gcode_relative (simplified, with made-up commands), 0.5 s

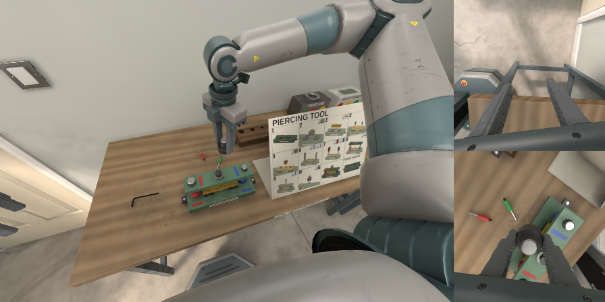R 467 -118 1041, 1 -1 -100, -91 -41 -1, 44. L 421 481 990, 0 0 -100, 98 21 0, 60. Base. Head -17 48. Camera 130 -22 1409, 63 -20 -75, -30 -96 0

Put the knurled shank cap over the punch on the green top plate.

T1 G91 G1 X-45.0 Y27.3 Z-8.1 A0.3 B-0.3 C17.7 S33.9
